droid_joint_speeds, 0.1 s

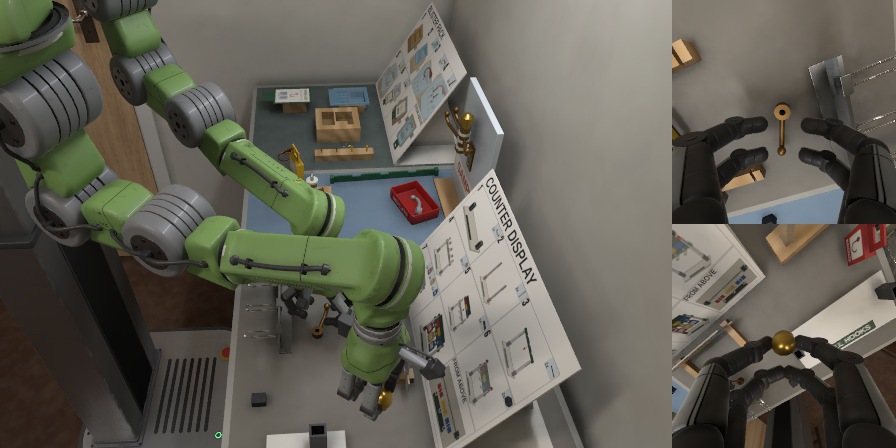R joints 28 -2 84 27 126 140 -138, 493 -421 189, 0 0 -100, -57 -82 0, 21, tips 18 -18 146, 18 19 146, -18 6 142, -18 -6 142. L joints -47 9 63 15 34 -105 58, 422 -174 41, -1 -2 -100, -93 37 0, 32, tips 18 24 130, 18 -24 131, -18 -24 130, -18 24 131. Torso joints 724. Base. Camera 423 -817 887, 3 72 -69, 100 -5 0

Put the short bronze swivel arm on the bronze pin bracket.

[0.00, -0.01, 0.01, 0.00, 0.00, 0.00, 0.00, 0.95, 0.000, 0.000, 0.000, 0.000, 0.000, 0.000, 0.000, 0.000, 0.000, 0.000, 0.000, 0.000, 0.00, 0.11, -0.29, 0.00, -0.12, 0.25, -0.12, 0.75, 0.000, 0.000, 0.000, 0.000, 0.000, 0.000, 0.000, 0.000, 0.000, 0.000, 0.000, 0.000, 0.000, 0.000, 0.000, 0.00]
